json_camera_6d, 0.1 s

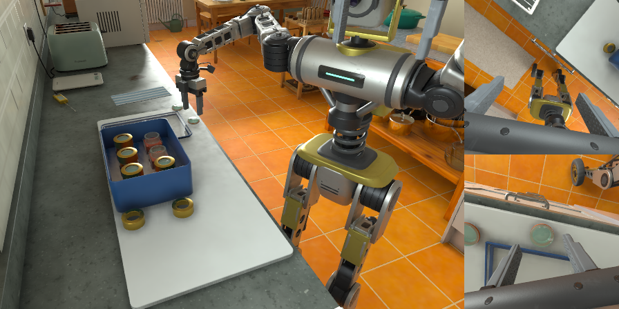R -143 -166 1261, 1 84 54, 74 36 -57, 63. L 207 -160 491, 1 84 55, -74 -36 56, 110. Base. Camera 615, -1 -84 -54
{"right": {"position": [-0.143, -0.166, 1.261], "rotation": [0.668, -0.411, 0.620, 0.744, 0.355, -0.566], "gripper": 0.063}, "left": {"position": [0.207, -0.160, 0.491], "rotation": [-0.667, 0.410, -0.622, -0.745, -0.360, 0.562], "gripper": 0.110}, "base": [0.000, 0.000, 0.000]}

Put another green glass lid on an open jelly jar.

{"right": {"position": [-0.143, -0.157, 1.266], "rotation": [0.668, -0.412, 0.620, 0.744, 0.355, -0.566], "gripper": 0.054}, "left": {"position": [0.207, -0.160, 0.491], "rotation": [-0.667, 0.410, -0.622, -0.745, -0.360, 0.562], "gripper": 0.110}, "base": [0.000, 0.000, 0.000]}
